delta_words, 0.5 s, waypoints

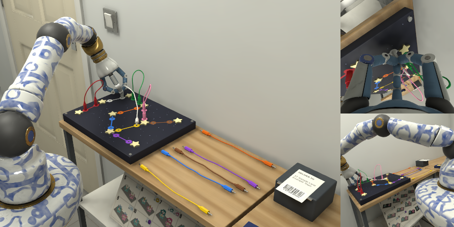R -205 733 1456, 46 89 -9, 87 -46 -18, 2, tips 0 -6 129, 9 4 132, -9 4 132. Base. Camera 788, -1 50 87, 100 2 0

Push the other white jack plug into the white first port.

R left 16 up 32 away 3 tipnear 2 ccw 3 tipleft 1 open 38t500478504i516510501m485510501 B500500500
